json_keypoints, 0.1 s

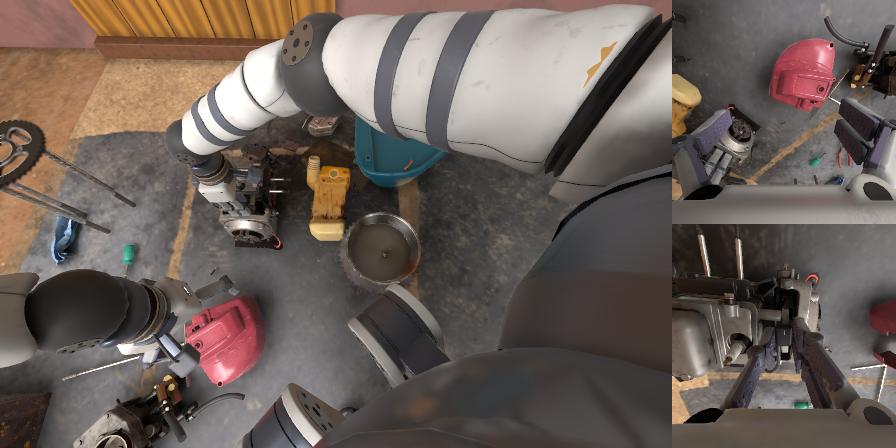R 579 -58 157, 0 0 -100, -76 65 0, 21. L 389 117 254, 0 0 -100, 0 100 0, 120. Camera 223 -38 726, 26 -25 -93, -69 -73 0
{"right": {"points": [579.1, -57.8, 276.5, 594.7, -71.2, 156.6, 563.4, -44.6, 156.5]}, "left": {"points": [389.3, 116.9, 373.9, 389.3, 187.1, 254.0, 389.4, 47.1, 253.8]}}

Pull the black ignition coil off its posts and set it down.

{"right": {"points": [579.8, -57.1, 290.5, 587.4, -63.7, 170.6, 572.1, -50.8, 170.5]}, "left": {"points": [389.4, 117.0, 373.7, 389.4, 187.1, 253.8, 389.5, 47.1, 253.6]}}
